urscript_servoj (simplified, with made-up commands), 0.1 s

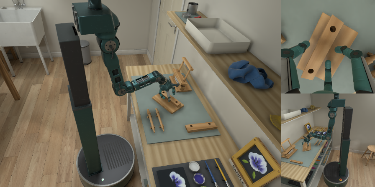R joints 1 5 101 2 -55 157, 520 -37 68, 21 -22 -95, -95 -29 -14, 67, tips 0 -65 152, 26 15 153, -27 15 153. Torso joints 743. Base. Camera -144 -913 1035, 33 68 -66, 92 -39 6
servoj([0.0185, 0.0793, 1.7645, 0.0374, -0.9627, 2.7361])
rq_move(139)
set_thumb([0.000, -0.065, 0.152])
set_index([0.026, 0.015, 0.153])
set_middle([-0.027, 0.015, 0.153])
set_torso([0.743])
set_base([0.000, 0.000, 0.0000])

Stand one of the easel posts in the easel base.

servoj([0.0168, 0.0861, 1.8256, 0.0340, -1.0312, 2.7411])
rq_move(62)
set_thumb([0.000, -0.082, 0.153])
set_index([0.052, 0.030, 0.153])
set_middle([-0.052, 0.030, 0.153])
set_base([0.000, 0.000, -0.0006])
